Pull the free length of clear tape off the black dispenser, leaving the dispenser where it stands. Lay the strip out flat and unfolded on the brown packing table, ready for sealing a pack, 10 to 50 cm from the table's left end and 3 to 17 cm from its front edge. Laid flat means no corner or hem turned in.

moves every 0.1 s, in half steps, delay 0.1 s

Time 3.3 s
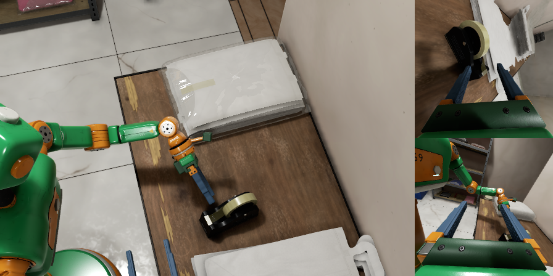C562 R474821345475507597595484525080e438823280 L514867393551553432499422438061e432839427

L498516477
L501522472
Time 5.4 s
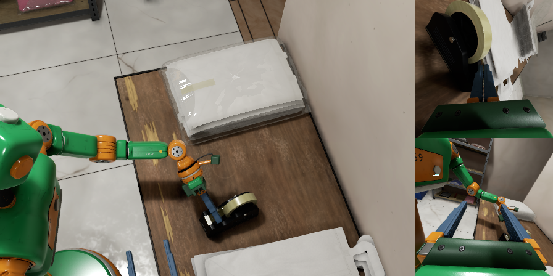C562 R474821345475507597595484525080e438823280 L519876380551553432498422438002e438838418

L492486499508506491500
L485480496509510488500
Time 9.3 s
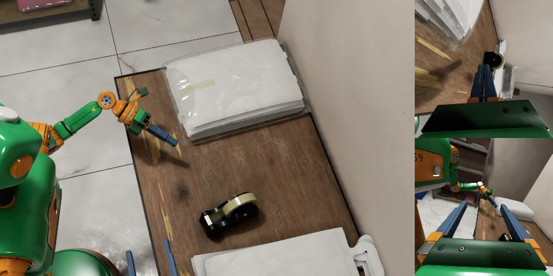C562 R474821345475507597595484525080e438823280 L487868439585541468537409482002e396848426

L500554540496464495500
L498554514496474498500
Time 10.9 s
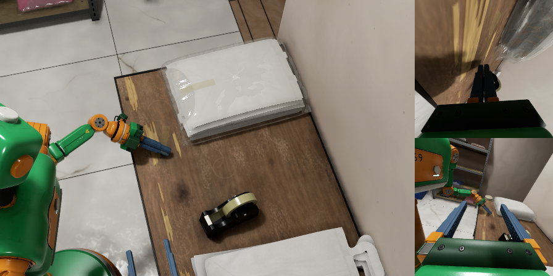C562 R474821345475507597595484525080e438823280 L481888440586548484548433556002e394852414

L496500501468482511510
L496498501468482511506
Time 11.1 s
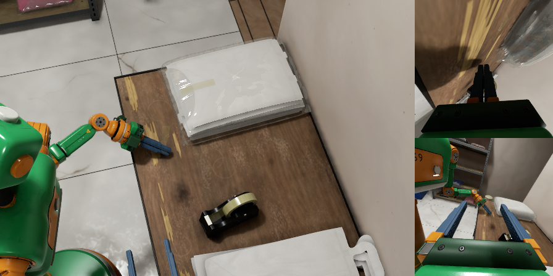C562 R474821345475507597595484525080e438823280 L481888440585550484547442566006e395852413

L497498502471482512506
L498500504471480512500
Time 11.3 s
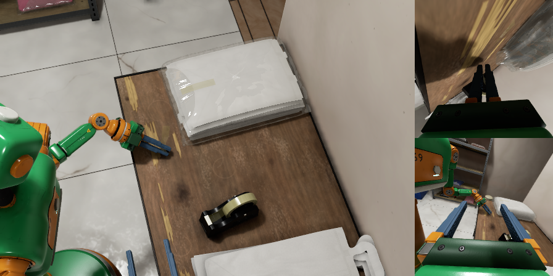C562 R474821345475507597595484525080e438823280 L481888440584552484544451575011e395852413

L499500506468480511507
L500500507468480511500
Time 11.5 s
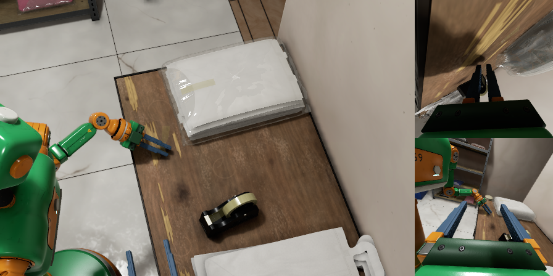C562 R474821345475507597595484525080e438823280 L481888440583553485541459581018e396852413

L499500508471480512509
L498502511471480512500
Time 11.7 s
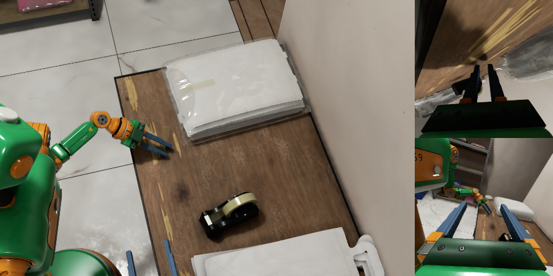C562 R474821345475507597595484525080e438823280 L481888441582555485536470588027e397852413

R497500500 L497502512471480512509
L496504511473480511500
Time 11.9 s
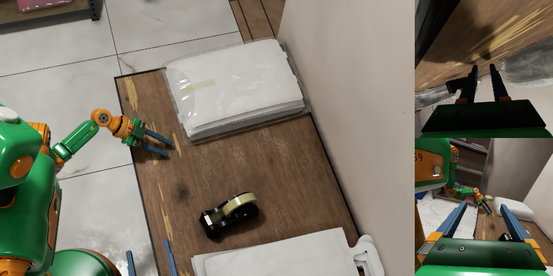C562 R474821345475507597595484525080e438823280 L481888443580558485529484594036e399852414

L497504510474480509504
L498504507480486507500
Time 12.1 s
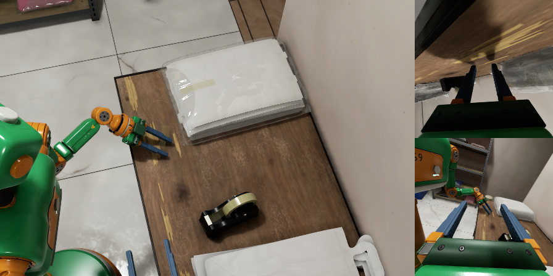C562 R474821345475507597595484525080e438823280 L481889444579559485523494597040e400852414

L498504507486490505500
hold
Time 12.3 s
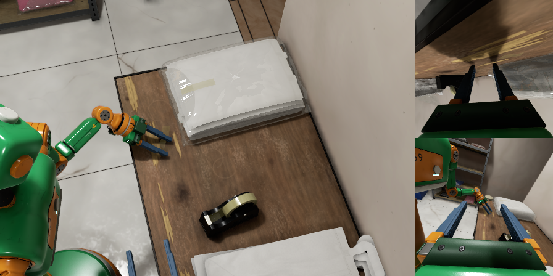C562 R474821345475507597595484525080e438823280 L481889444579560485520498598040e400852414

hold
hold
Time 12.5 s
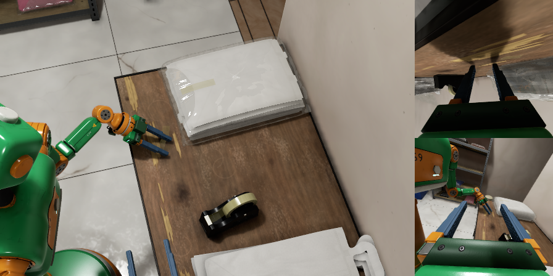C562 R474821345475507597595484525080e438823280 L481889445579560485518500598040e401852415

L499502498
L497506500
L497510500
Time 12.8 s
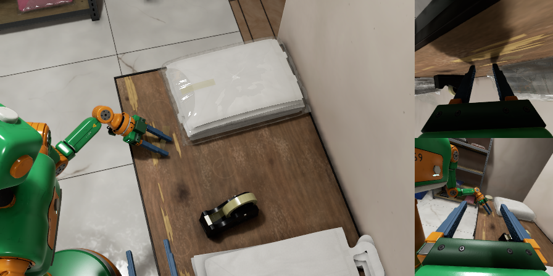C562 R474821345475507597595484525080e438823280 L481890445579560485518500598040e401852414

L497512500
L500512500
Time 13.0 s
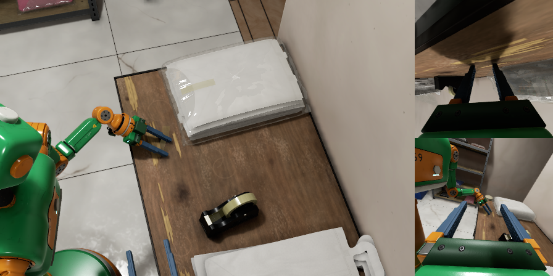C562 R474821345475507597595484525080e438823280 L480891445579560485518500598040e401852414

L500500500
hold
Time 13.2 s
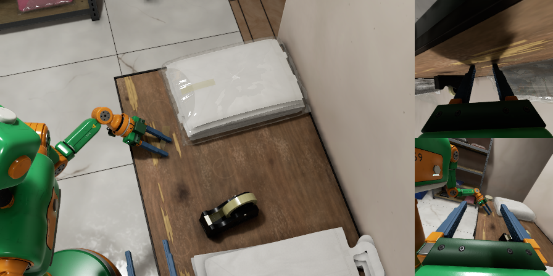C562 R473821345475507597595484525080e438823280 L480891445579559485518500598040e401852415

hold
L497500500
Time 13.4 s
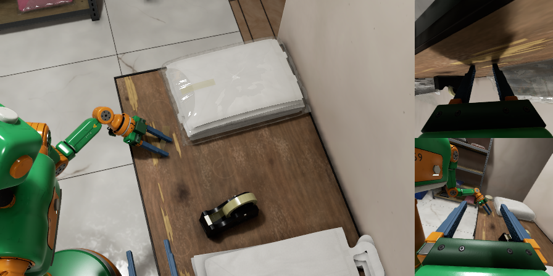C562 R474821345475507597595484525080e439823281 L481891445579560485518500598041e401852415

hold
hold
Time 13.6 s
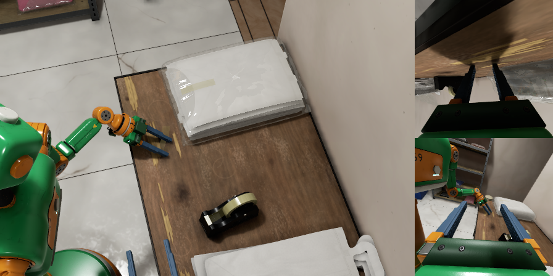C562 R474821345475507597595484525080e438823280 L481891445579560485518500598040e401852414

L498498494
L495498486501502502500
L491498474
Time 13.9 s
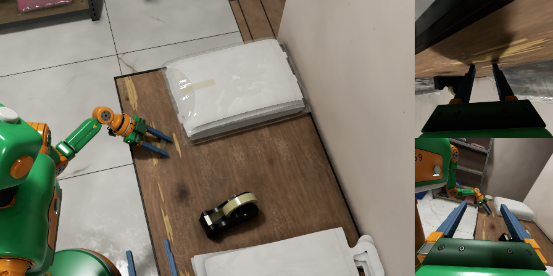C562 R474821345475507597595484525080e438823280 L481891444579560485518500598040e400853414

L485498466
L479500463
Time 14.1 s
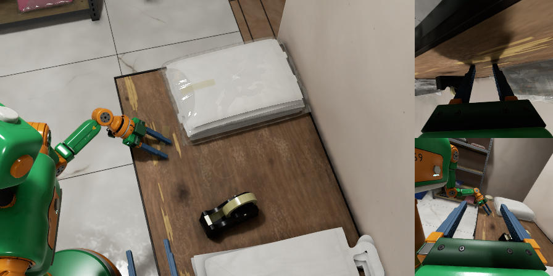C562 R474821345475507597595484525080e438823280 L480891442578561485519500598040e400853413

L477500462
L475500464
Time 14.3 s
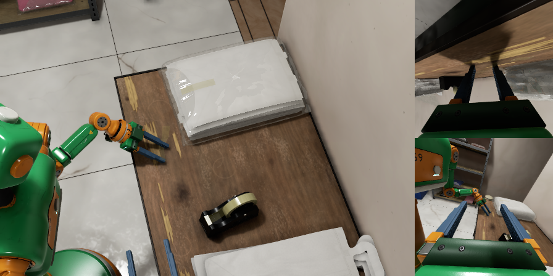C562 R474821345475507597595484525080e438823280 L477891437578561485519500598040e396853407

L477500462
L480500460
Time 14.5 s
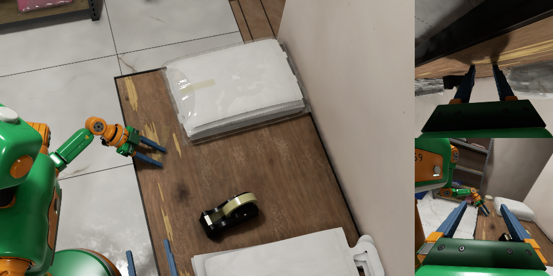C562 R474821345475507597595484525080e438823280 L475890434578561485519499598040e393852404

L484496459498500501506
L490480460500500503500e478494477
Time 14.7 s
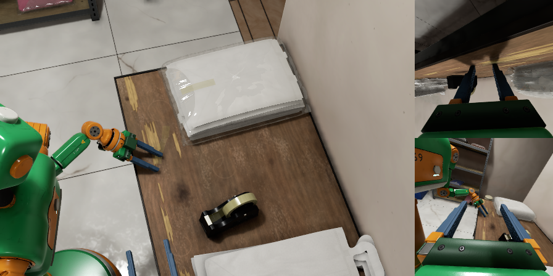C562 R474821345475507597595484525080e438823280 L473890429578561485519500598041e391852400

L494460462501500504517e474494495
L500436480500502507500e492500516
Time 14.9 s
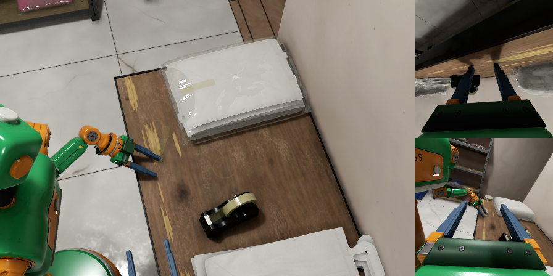C562 R474821345475507597595484525080e439823280 L472889426578561486518500598046e390851399

L506424501501502512507e522508536
L508434511501502512500e534510542
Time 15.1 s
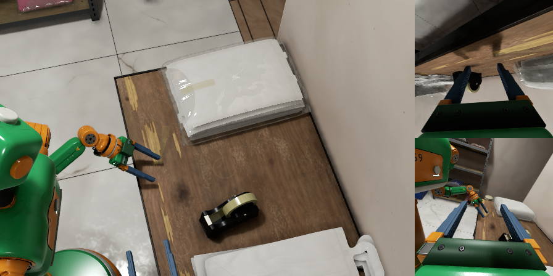C562 R474821345475507597595484525080e439823280 L472880424575564486518500598070e390852401

L508454511502500509500
L505476506
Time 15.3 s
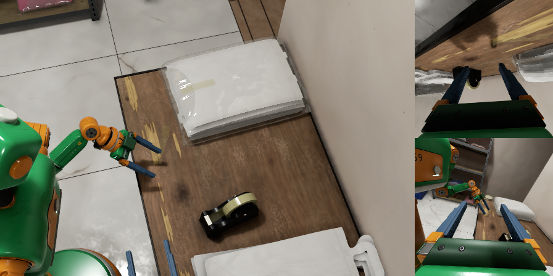C562 R474821345475507597595484525080e439823280 L474874425572568487519500598070e393853405

hold
hold
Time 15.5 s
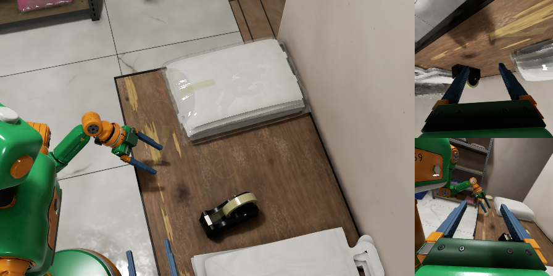C562 R474821345475507597595484525080e438823280 L474872426571569487518499598070e394853406

hold
L501506514499500498500
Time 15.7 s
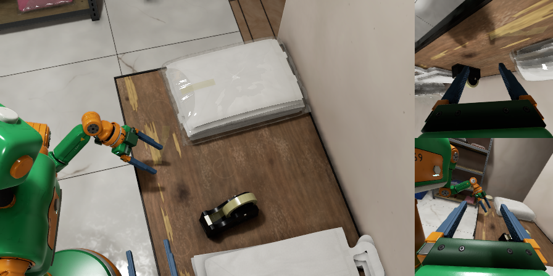C562 R474821345475507597595484525080e438823280 L474872425572569487518499598070e394853406

L507514532499500496500
L513528553498500491500
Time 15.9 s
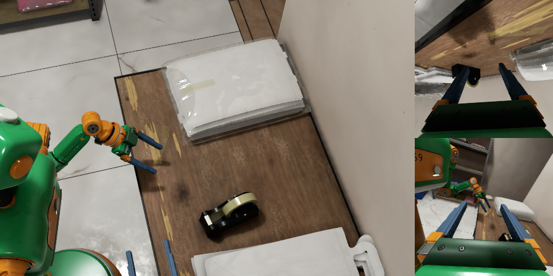C562 R474821345475507597595484525080e438823280 L474873427572568487519500598070e395853408

L515542569497500490500
L515552576499500488500
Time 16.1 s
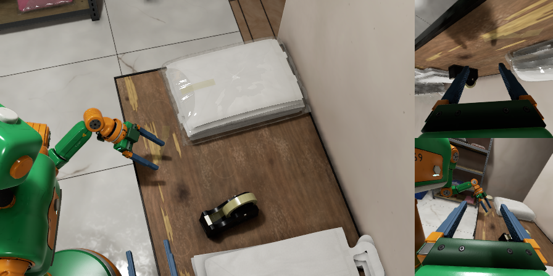C562 R474821345475507597595484525080e438823280 L476875431573566486519500598070e395853409

L514554572500498490500
L507554550501498494500
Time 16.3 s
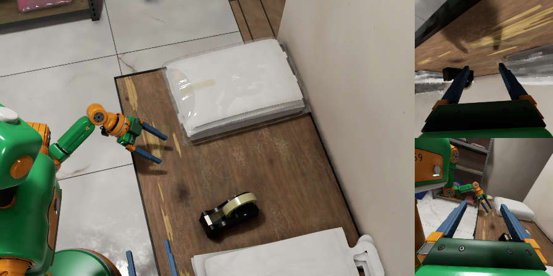C562 R474821345476507597595484525080e438823280 L478882441577562484520501598070e397852415

L502548523500498497500
L497532500502498499500
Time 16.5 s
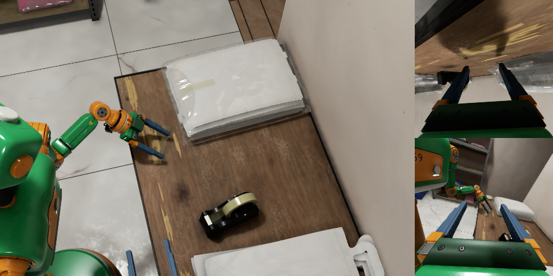C562 R474821345476507597595484525080e438823280 L479888445578561484520501598070e398852417

L494514485
L490504477
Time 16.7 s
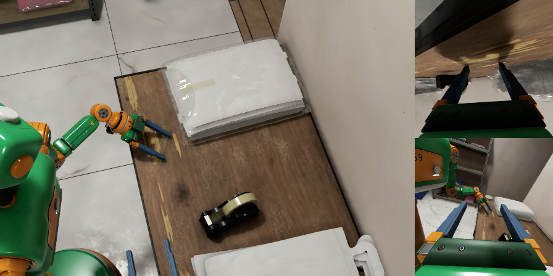C562 R474821345475507597595484525080e438823280 L479890445578560484519501598070e398852416

L489500473
L489500468
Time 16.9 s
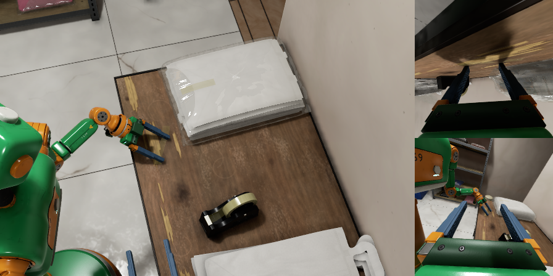C562 R474821345475507597595484525080e438823280 L478890442578560485519500598070e396852413

L489496466
L487476462500500503500
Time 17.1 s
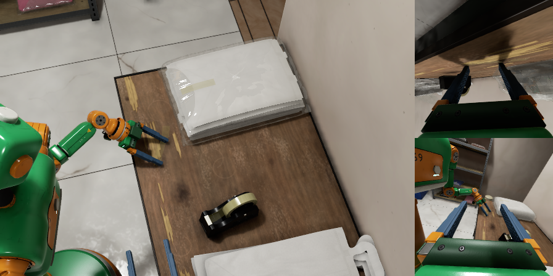C562 R474821345475507597595484525080e439823280 L477890440578561485519500598070e396853411

L488454461500500507500
L489432463501502512500
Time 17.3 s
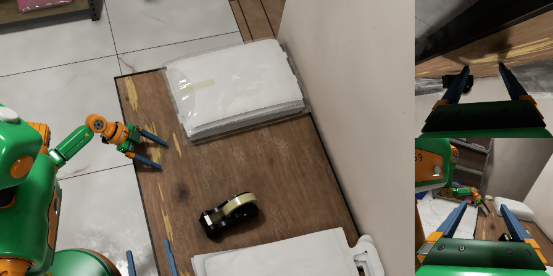C562 R474821345475507597595484525080e439823280 L476889436578561486518500598070e394853408

L491422469502502513500
L493432480501502512500
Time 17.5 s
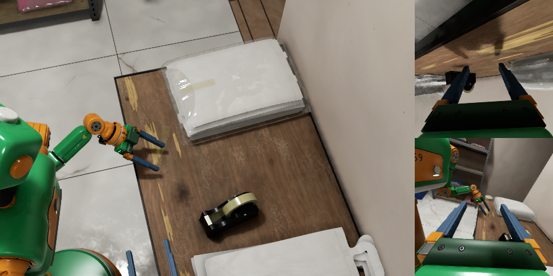C562 R474821345475507597595484525080e439823280 L475882432575565486518500598070e393852406

L497452490500502510500
L499474496
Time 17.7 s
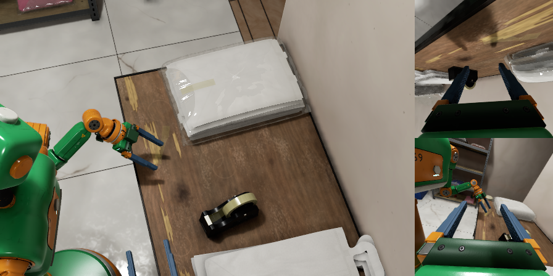C562 R474821345475507597595484525080e439823280 L474874430572568487518500598070e395853408

hold
L497498500500500500500
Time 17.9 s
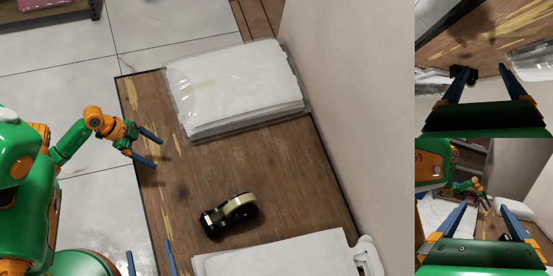C562 R474821345475507597595484525080e439823280 L474871430570570487519500598070e396853410

hold
hold
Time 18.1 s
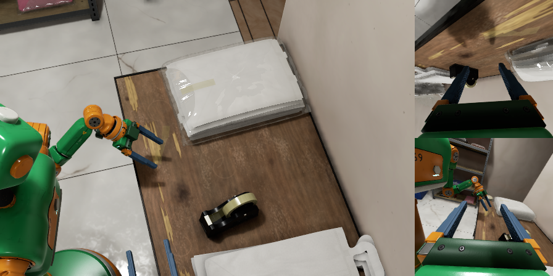C562 R474821345475507597595484525080e438823280 L474871430570570487518500598070e396853410

hold
hold
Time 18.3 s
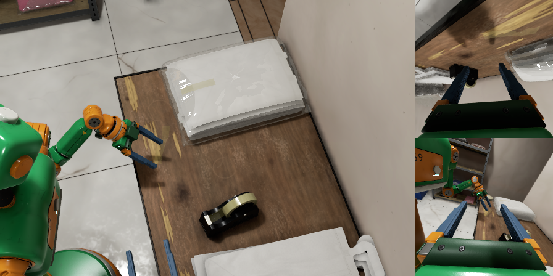C562 R474821345475507597595484525080e438823280 L474871429570570487518500598070e396853410

hold
hold
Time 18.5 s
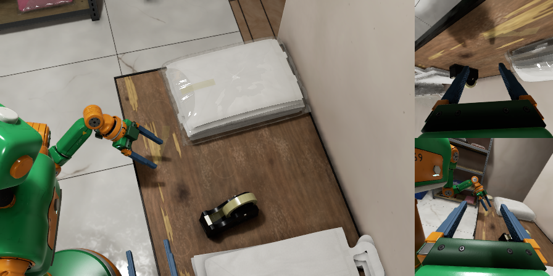C562 R474821345475507597595484525080e438823280 L474871429570570487518500598070e396853410

hold
hold
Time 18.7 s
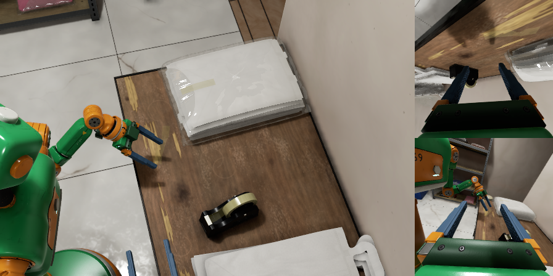C562 R474821345475507597595484525080e438823280 L474871429570570487518500598070e396853410

hold
hold
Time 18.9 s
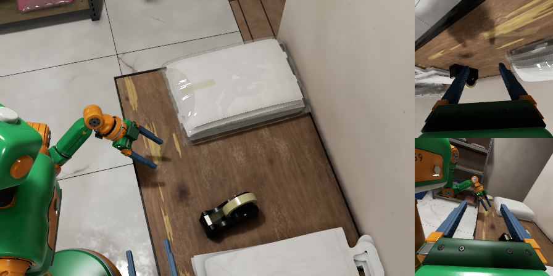C562 R474821345475507597595484525080e438823280 L474871429570570487519500598070e396853410

done
